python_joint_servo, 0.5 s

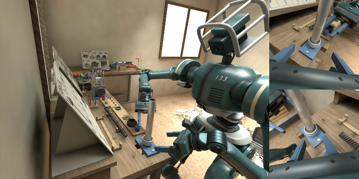R joints 59 62 -76 130 -108 39 -1, 394 -82 77, 30 70 -65, 92 -39 0, 51. L joints -2 21 -14 136 -128 69 -25, 374 54 76, 44 -76 -47, -87 -50 0, 110. Torso joints 309. Base. Camera 722 462 488, -40 -86 -33, -91 40 7
right.servo_j([1.032, 1.082, -1.320, 2.261, -1.887, 0.687, -0.023])
right.gripper.move(0.051)
left.servo_j([-0.032, 0.370, -0.248, 2.374, -2.235, 1.211, -0.430])
left.gripper.move(0.110)
torso.move(0.309)
base.move(0.000, 0.000, 0.000)

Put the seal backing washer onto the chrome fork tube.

right.servo_j([0.922, 1.454, -1.281, 2.332, -1.962, 0.502, 0.124])
left.servo_j([-0.037, 0.370, -0.249, 2.370, -2.236, 1.205, -0.436])
torso.move(0.311)
